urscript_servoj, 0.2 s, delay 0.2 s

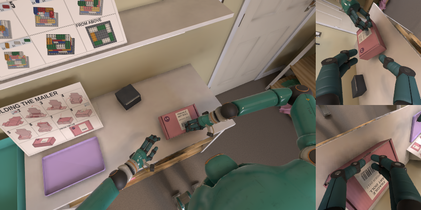R joints 68 61 -70 127 63 -47 14, 383 -36 85, 20 57 -80, 27 75 61, 12, tips 0 -15 145, 12 14 147, -12 14 147. L joints 60 97 -84 133 30 11 53, 367 170 144, 39 -82 -42, -43 24 -87, 50, tips 0 34 145, 12 -33 147, -12 -33 147. Torso joints 474. Base. Camera 169 238 891, 45 -19 -87, -41 -91 -1
servoj([1.1799, 1.0584, -1.2292, 2.2247, 1.1021, -0.8276, 0.2530]) # right
rq_move(231) # right
set_thumb([0.000, -0.015, 0.145]) # right
set_index([0.012, 0.014, 0.147]) # right
set_middle([-0.012, 0.014, 0.147]) # right
servoj([1.0456, 1.6874, -1.4642, 2.3178, 0.5318, 0.1947, 0.9252]) # left
rq_move(154) # left
set_thumb([0.000, 0.034, 0.145]) # left
set_index([0.012, -0.033, 0.147]) # left
set_middle([-0.012, -0.033, 0.147]) # left
set_torso([0.474])
set_base([0.000, 0.000, 0.0000])

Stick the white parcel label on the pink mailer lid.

servoj([1.1971, 1.0504, -1.2312, 2.1710, 1.1531, -0.8157, 0.1994]) # right
rq_move(215) # right
set_thumb([0.000, -0.023, 0.148]) # right
servoj([1.0470, 1.6874, -1.4646, 2.3177, 0.5313, 0.1943, 0.9263]) # left
